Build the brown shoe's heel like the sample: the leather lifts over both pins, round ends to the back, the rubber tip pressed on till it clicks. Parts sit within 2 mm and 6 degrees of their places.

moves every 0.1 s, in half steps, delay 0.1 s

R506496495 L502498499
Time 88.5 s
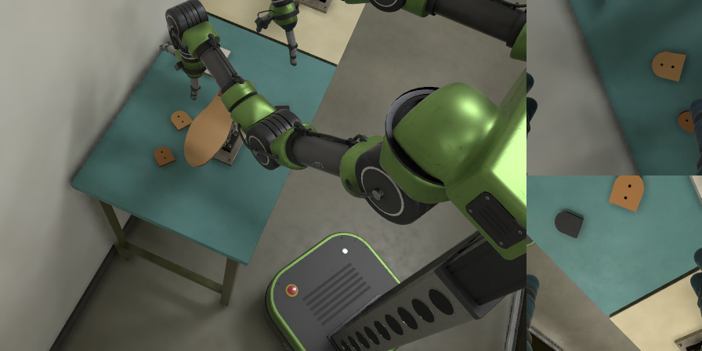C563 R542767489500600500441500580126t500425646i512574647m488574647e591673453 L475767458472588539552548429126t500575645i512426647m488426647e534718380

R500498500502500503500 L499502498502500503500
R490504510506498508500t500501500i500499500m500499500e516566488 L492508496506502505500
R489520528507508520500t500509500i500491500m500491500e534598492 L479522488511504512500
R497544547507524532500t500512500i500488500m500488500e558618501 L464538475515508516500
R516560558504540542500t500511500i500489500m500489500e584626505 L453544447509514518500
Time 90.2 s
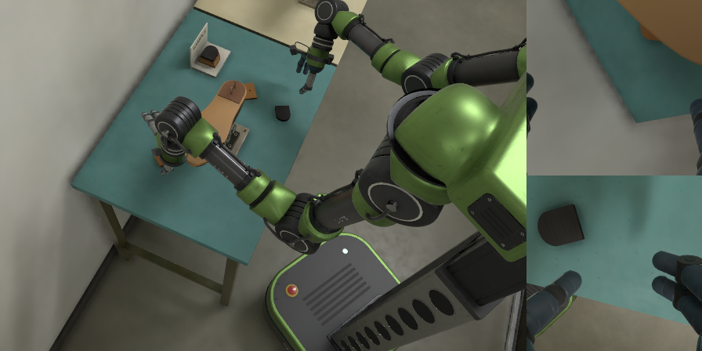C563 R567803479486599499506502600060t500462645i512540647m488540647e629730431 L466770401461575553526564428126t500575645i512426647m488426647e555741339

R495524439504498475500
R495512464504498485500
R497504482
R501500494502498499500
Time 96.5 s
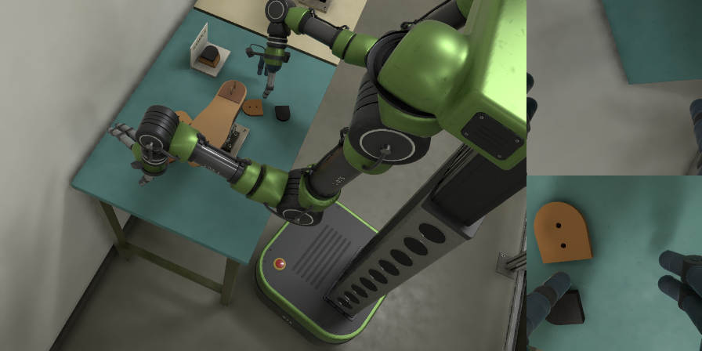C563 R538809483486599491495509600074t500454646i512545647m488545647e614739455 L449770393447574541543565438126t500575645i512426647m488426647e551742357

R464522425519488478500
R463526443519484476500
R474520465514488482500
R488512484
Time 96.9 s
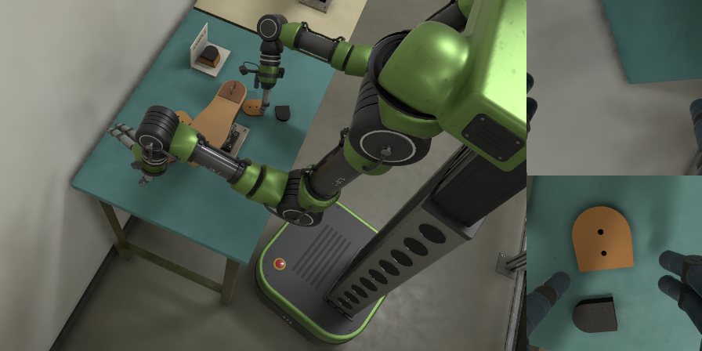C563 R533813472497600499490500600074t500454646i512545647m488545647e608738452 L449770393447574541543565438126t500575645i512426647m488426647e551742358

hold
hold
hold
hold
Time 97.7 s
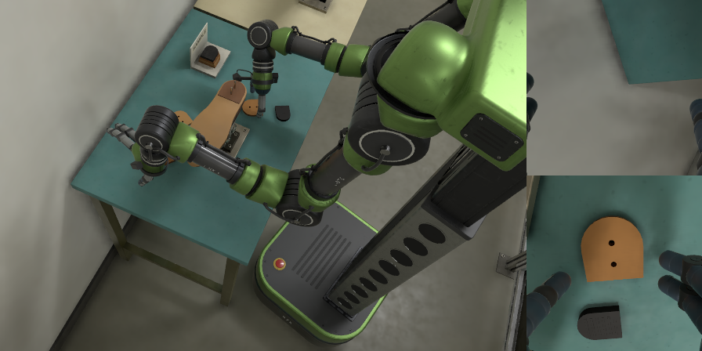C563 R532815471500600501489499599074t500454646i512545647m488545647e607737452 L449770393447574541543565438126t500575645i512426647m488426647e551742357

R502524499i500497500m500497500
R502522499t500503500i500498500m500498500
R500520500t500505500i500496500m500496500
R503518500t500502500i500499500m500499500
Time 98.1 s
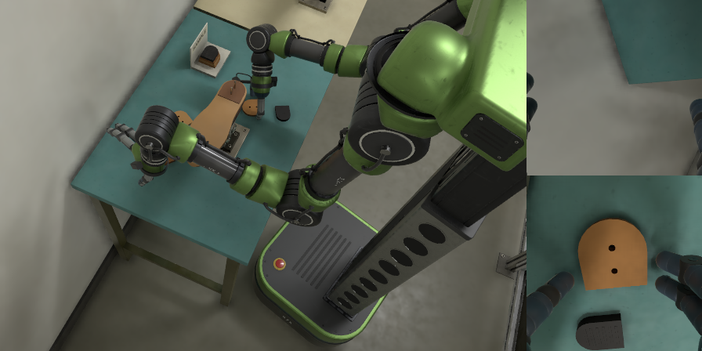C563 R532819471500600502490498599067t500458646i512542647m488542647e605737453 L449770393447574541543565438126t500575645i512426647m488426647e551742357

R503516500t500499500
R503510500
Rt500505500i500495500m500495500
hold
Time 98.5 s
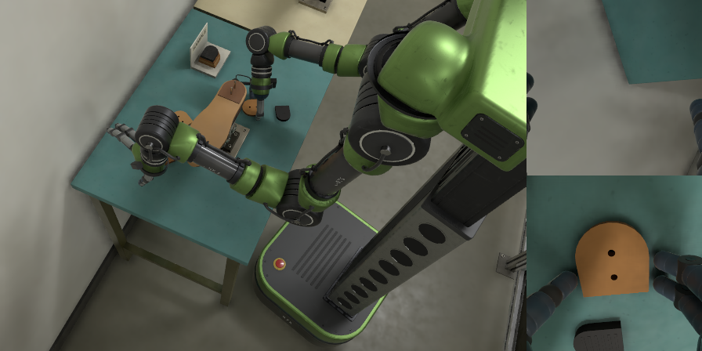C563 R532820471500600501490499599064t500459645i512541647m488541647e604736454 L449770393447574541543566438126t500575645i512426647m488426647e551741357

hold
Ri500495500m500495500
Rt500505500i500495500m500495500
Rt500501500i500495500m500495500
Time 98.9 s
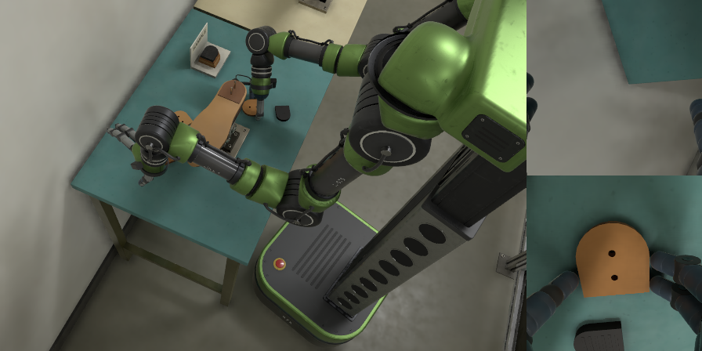C563 R532820471500600501489499599059t500461645i512537647m488537647e604736454 L449770393447574541543565438126t500575645i512426647m488426647e551742358

Ri500495500m500495500
Ri500499500m500499500
Rt500505500i500497500m500497500
Rt500506500
hold
Rt500506500i500497500m500496500
Rt500506500
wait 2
R504498499
R507486502500498503500
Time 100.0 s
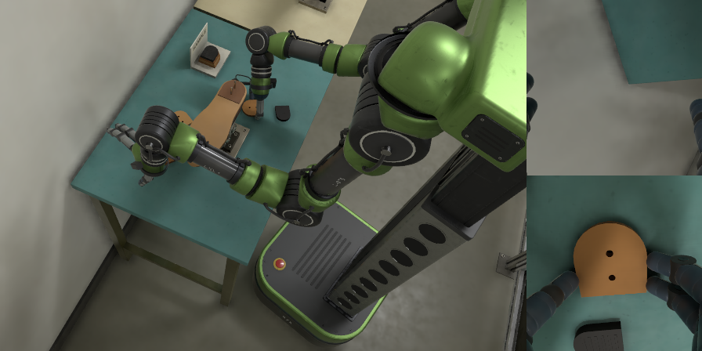C563 R532820471500600501490499599056t500461645i512535647m488534647e604736453 L449770393447574541543565438126t500575645i512426647m488426647e551742358

R515466516497494512500i500496499m500496499
R522448536496486528500
R532446563504464542500
R539456583515440551500
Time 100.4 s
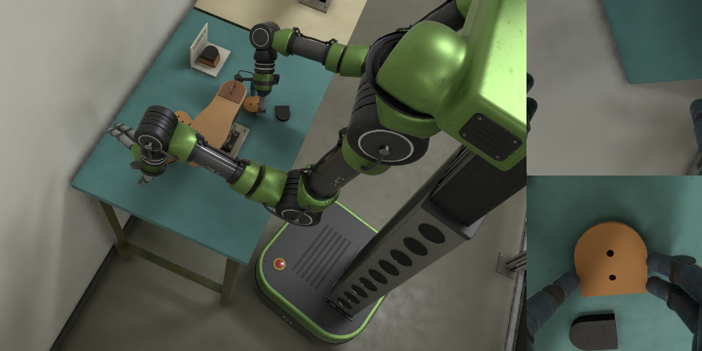C563 R534815474491600499485499599055t500462645i512534646m488534647e612739452 L449770393447574541543565438126t500575645i512426647m488426647e551742357

R538470591530414547500
R534482589543398538500
R528486581550386523500
R528482574551382512500
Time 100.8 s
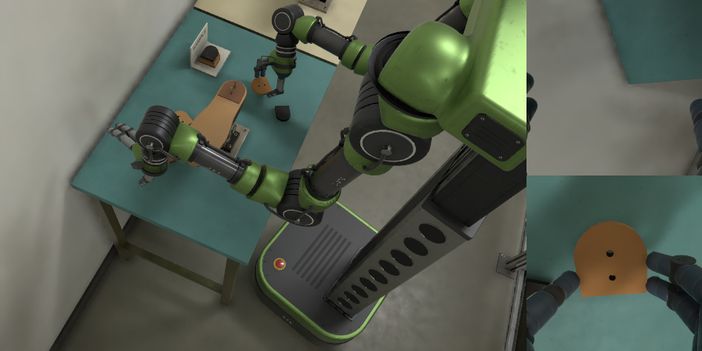C563 R539810489464593504444474579055t500462645i512534646m488534646e619741451 L449770393447574541543565438126t500575645i512426647m488426647e551742357

R530470567548378501500
R535458561542378493500
R541440554538376484500
R543426548534376475500
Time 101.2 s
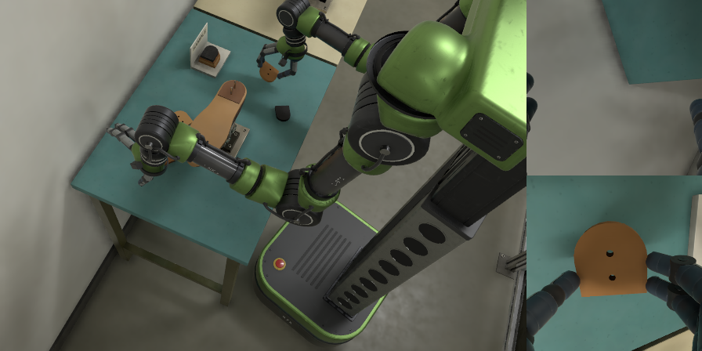C563 R544805501459591501410459516055t500462645i512534646m488534646e620741451 L449770393447574541543565438126t500575645i512426647m488426647e551742357

R546412541529378468500
R546402535525382464500
R542404529522396463500
R537414522519412466500
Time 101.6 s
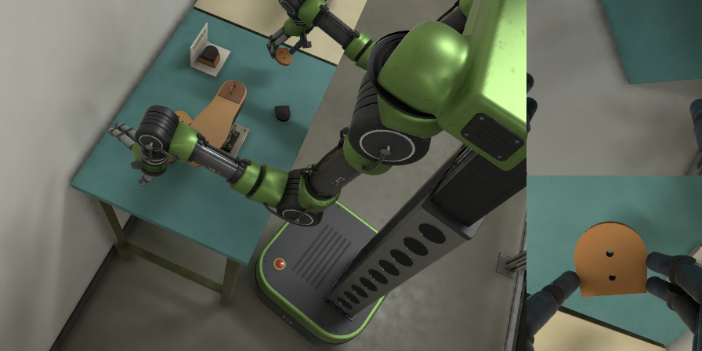C563 R552790507477597493418477447055t500462645i512534646m488534646e619741451 L449770393447574541543565438126t500575645i512426647m488426647e551742357

R525436514515436474500
R518456507510458480500
R510476503504478489500
R506490501504490495500
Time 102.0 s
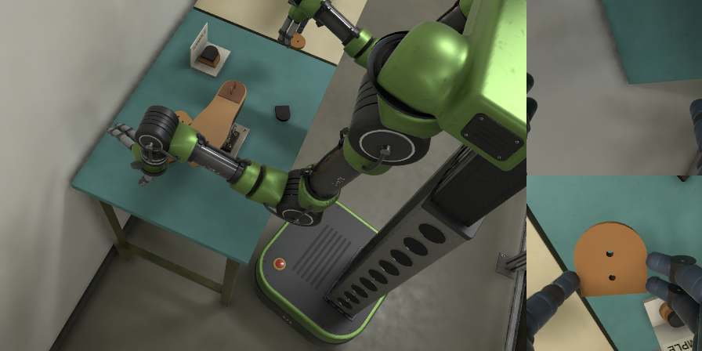C563 R556780510495600496440494420055t500462645i512534646m488534646e619741450 L449770393447574541543565438126t500575645i512426647m488426647e551742357

R503496500
hold
hold
B500499503
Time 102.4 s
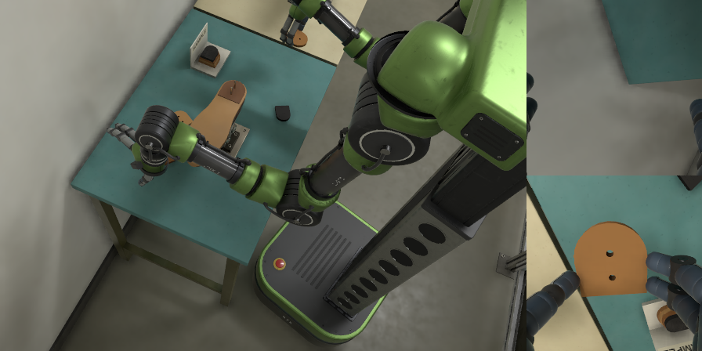C563 R557779510496600497443495418055t500462645i512534646m488534646e619741450 L449770393447574541543565438126t500575645i512426647m488426647e551742357

B501497510
B502494522
B503490534
B504486545
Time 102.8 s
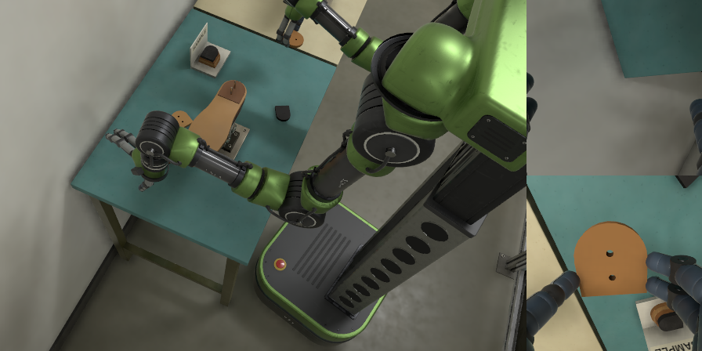C563 R551779508496600497447495415055t500462645i512534646m488534646e616741452 L449770386445574538546565440126t500575645i512426647m488426647e553742356

B505484555
B507482564
B507479571
B508477577
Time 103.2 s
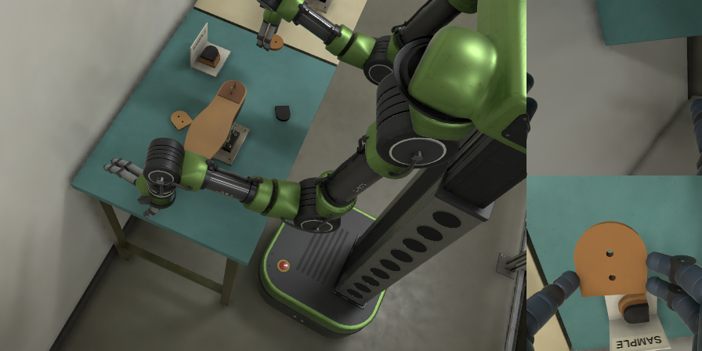C563 R532779502497600496463495407055t500462645i512534646m488534646e607741458 L454770364439574528556565449126t500575645i512426647m488426647e561742353

B508477581
B509476583
B509476583
B509476582
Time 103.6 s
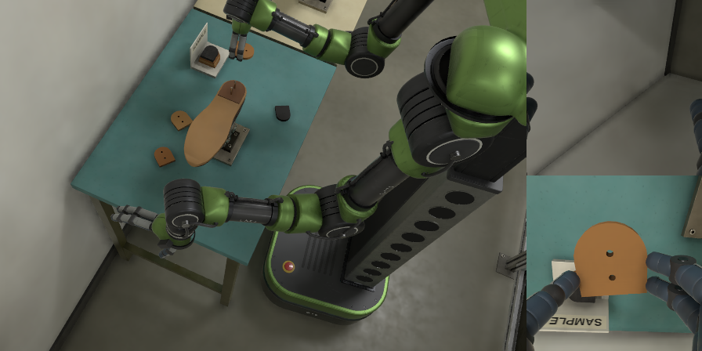C563 R510779489498600495485495401055t500462645i512534646m488534646e592741464 L466770337434574513566565463126t500575645i512426647m488426647e573742350

B508478579
B507479574
B507481567
B506483559
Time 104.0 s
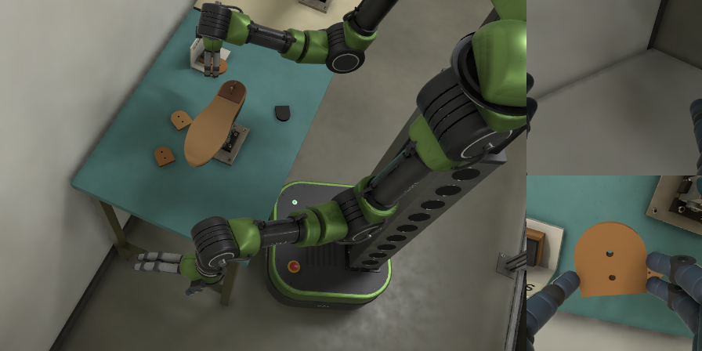C563 R492779473499600495506495400055t500462645i512534646m488534646e579741465 L482770315433574499572565478126t500575645i512426647m488426647e583742350

B505486549
B503489538
B502492527
B501495515
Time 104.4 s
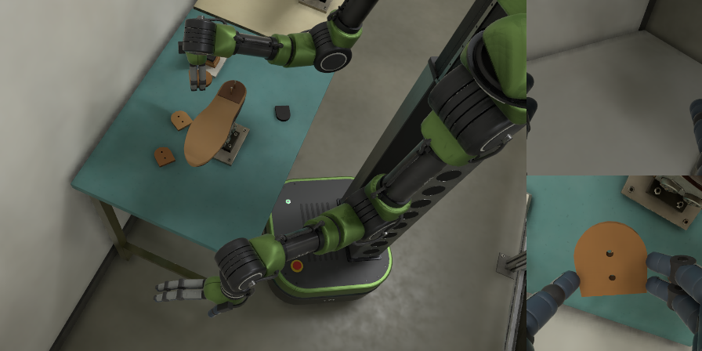C563 R484779462499600495518495402055t500462645i512534646m488534646e571741465 L492770304433574491574565487126t500575645i512426647m488426647e589742351

hold
hold
hold
hold
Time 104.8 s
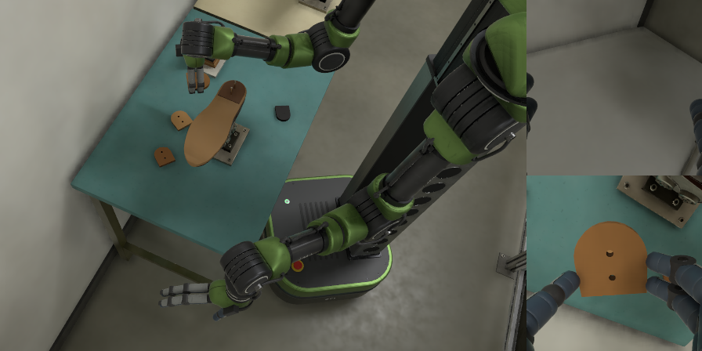C563 R484779462499600495519495402055t500462645i512534646m488534646e570741465 L493770303433574490575565487126t500575645i512426647m488426647e590742351

R502488503498494497500
R504474509494486495500
R509446516487472492500
R517424520480456490500
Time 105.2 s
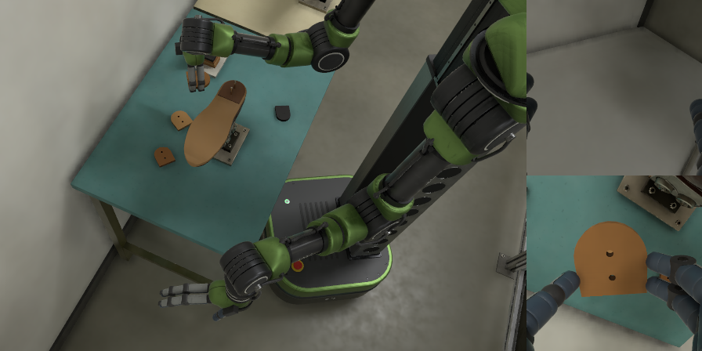C563 R485776463502600492525492404055t500462645i512534646m488534646e570741466 L493770303433574490575565487126t500575645i512426647m488426647e590742351

R533404520476438495500
R552398516475426504500
R578404497480420517500
R597416473490420530500
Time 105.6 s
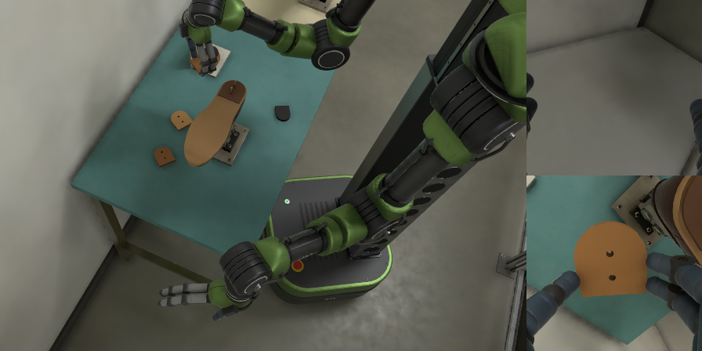C563 R492760465507598481560480422055t500462645i512534646m488534646e575742468 L493770303433574490575565487126t500575645i512426647m488426647e590742351

R606436441504424535500
R601456417518432534500
R578484407524444519500
R550508413528458504500
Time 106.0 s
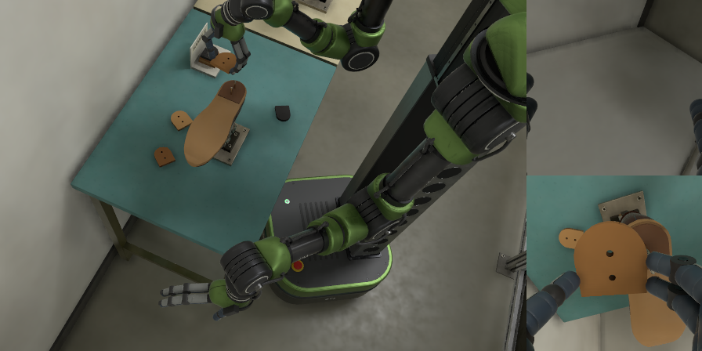C563 R508751453496599488588498452055t500462645i512534646m488534646e595743471 L493770303433574490574566487126t500575645i512426647m488426647e590742351

R522524436522476493500
R507528460517490490500
R501518482
R502508493
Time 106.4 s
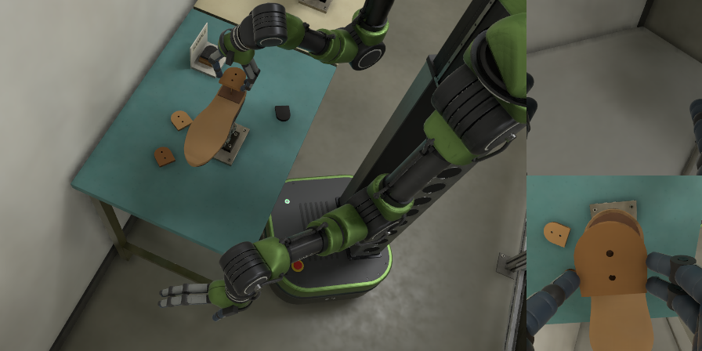C563 R510755445500600500592500462055t500462645i512534646m488534646e593743471 L493770303433574490575565487126t500575645i512426647m488426647e589742351

hold
hold
R503500500
hold
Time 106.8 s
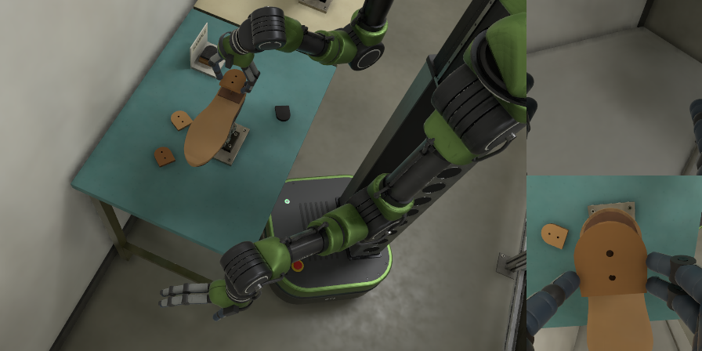C563 R511755444501600500592499462055t500462645i512534646m488534646e593743471 L493770303433574490575565487126t500575645i512426647m488426647e590742351

hold
hold
R501502502
R501506502501498502500
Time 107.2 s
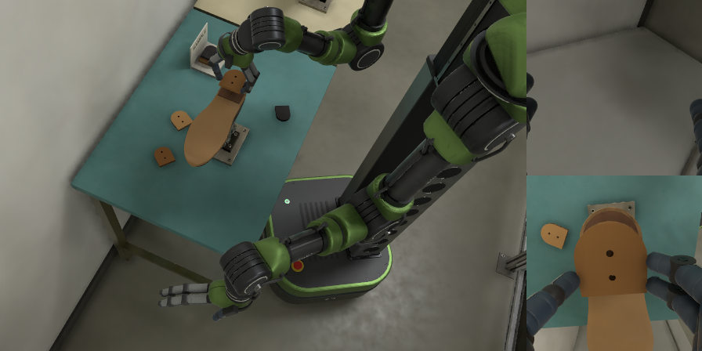C563 R510756444501600500592499462055t500462645i512534646m488534646e593743471 L493770303433574490575565487126t500575645i512426647m488426647e589742351

R501510502503498500500
R502510503
R501510502
R501508502
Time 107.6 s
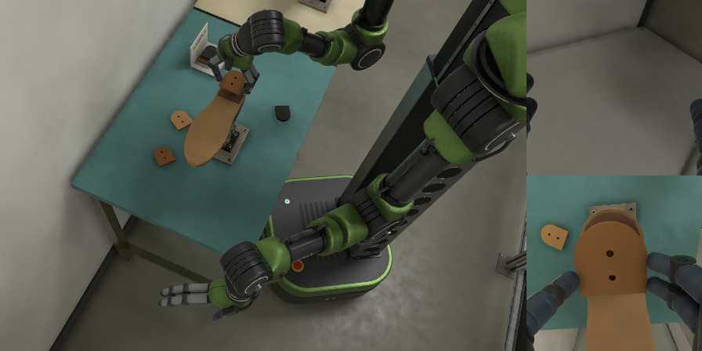C563 R510757445501600501593500463055t500462645i512534646m488534646e594743471 L493770303433574490575565487126t500575645i512426647m488426647e589742351

R503508500
R503508500
R503510500
R501512502
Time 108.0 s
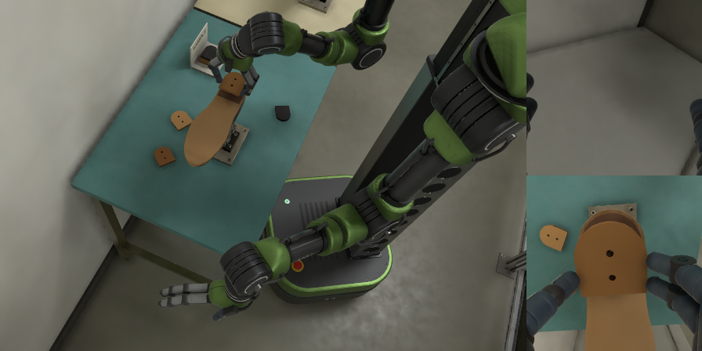C563 R510759444501600501593500463055t500462645i512534646m488534646e595743472 L493770303433574490575565487126t500575645i512426647m488426647e589742351

R501512502
R501512502
R503512500
R503514500
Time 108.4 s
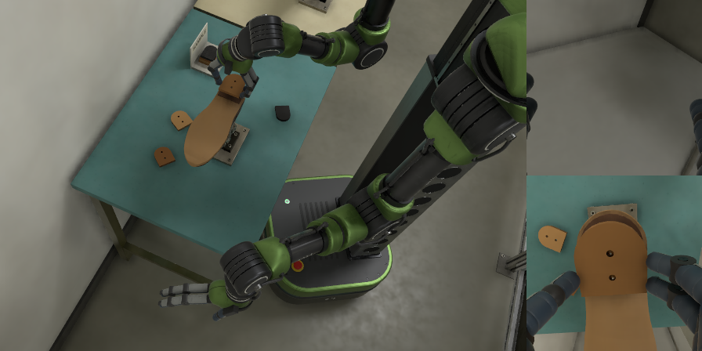C563 R510761444501600501593500463055t500462645i512534646m488534646e596743472 L493770303433574490575565487126t500575645i512426647m488426647e589742351

R503514500
R501514502
R501514502
R501514502
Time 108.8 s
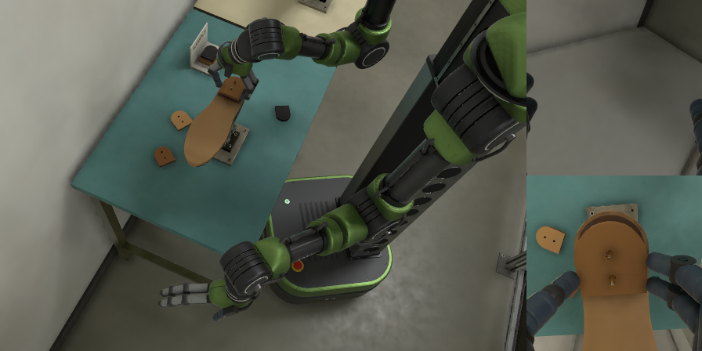C563 R510764444501600501593500463055t500462645i512534646m488534646e597743473 L493770303433574490575565487126t500575645i512426647m488426647e589742351

R501512502
R503508500
R503506500
R503506500
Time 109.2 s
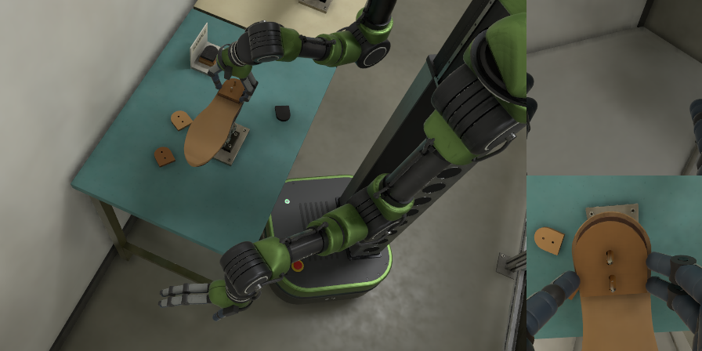C563 R510766444501600501593500463055t500462645i512534646m488534646e598743473 L493770303433574490575565487126t500575645i512426647m488426647e589742351

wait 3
Rt500503500i500498500m500498500
Rt500501500i500500501m500500501
Rt500498500i500502500m500502500
Rt500497500i500503500m500503500
R501500502
hold
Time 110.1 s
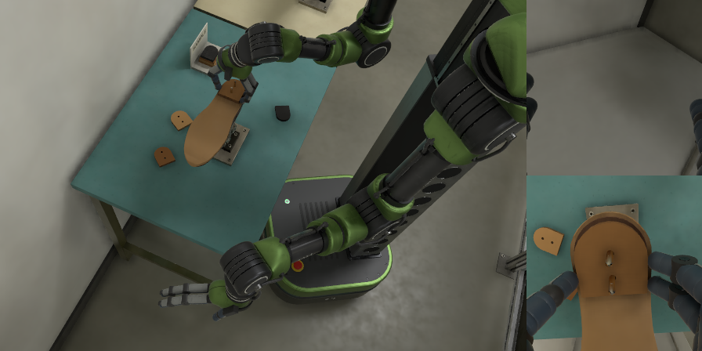C563 R510766444501600501593500463061t500459646i512537647m488537647e598743473 L493770303433574490575565487126t500575645i512426647m488426647e589742351

R501494502t500493500i500508500m500508500
R501482502t500495500
R502466503495504504500
R502452506486514505500
R498446511472530509500
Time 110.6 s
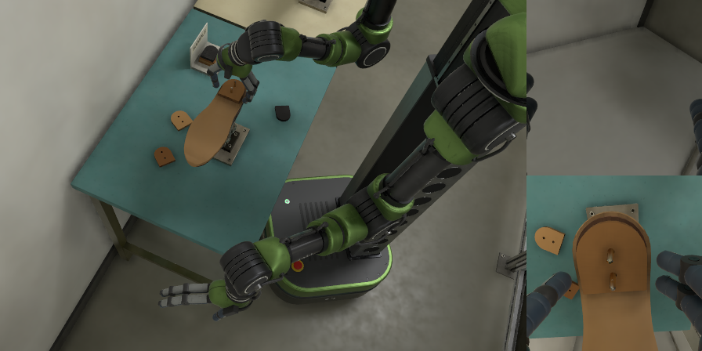C563 R510763445500600500592500462073t500454646i512544647m488544647e597743473 L493770303433574490575565487126t500575645i512426647m488426647e589742351

R491450514454552509500m500501500
R479464518442574506500
R463480520436592501500
R447498522434602492500
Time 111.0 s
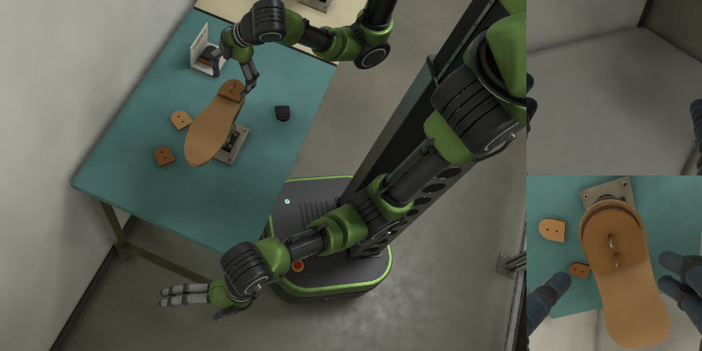C563 R508756446492596475576490436073t500454646i512545647m488545647e597743471 L493770303433574490575565487126t500575645i512426647m488426647e589742351

R434516522437608482500
R425534523440610477500
R419548525445612473500
R416560525448614474500
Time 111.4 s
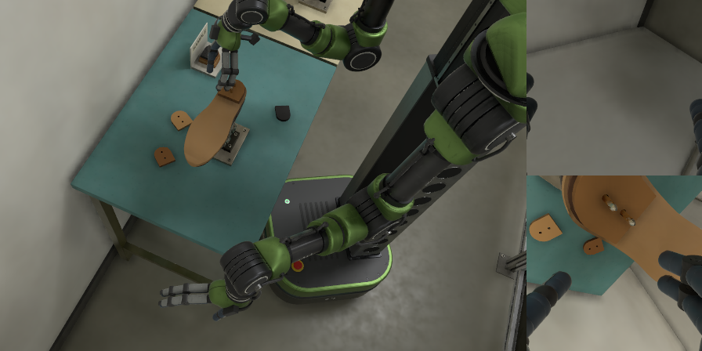C563 R496758449476584451525456413074t500454646i512545647m488545647e589743469 L493770303433574490575565487126t500575645i512426647m488426647e589742351

R418572524452616473500
R424582522457616472500
R429588518462618469500
R438592514465618466500
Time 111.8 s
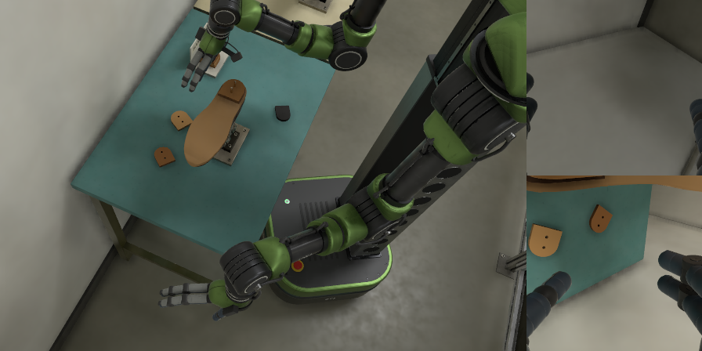C563 R482771452456575451462435434074t500454646i512545647m488545647e582743469 L493770303433574490575565487126t500575645i512426647m488426647e590742351

R448592511470620463500
R459594508475618456500
R470594507479618451500
R481592504483614443500
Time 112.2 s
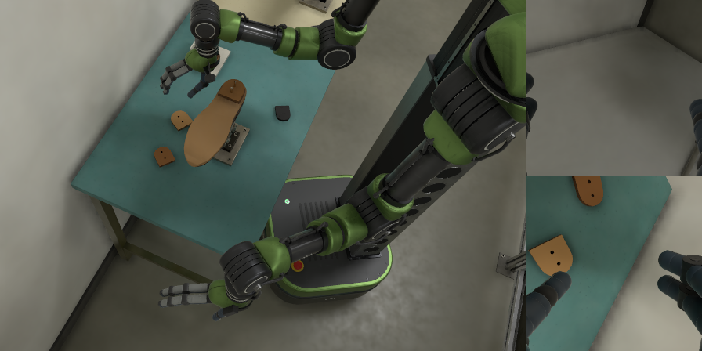C563 R473786454446580473420442488074t500454646i512545647m488545647e573741469 L493770303433574490575565487126t500575645i512426647m488426647e590742351

R492588503486612438500
R500582503490606433500
R507578502493602430500
R511570504497588435500
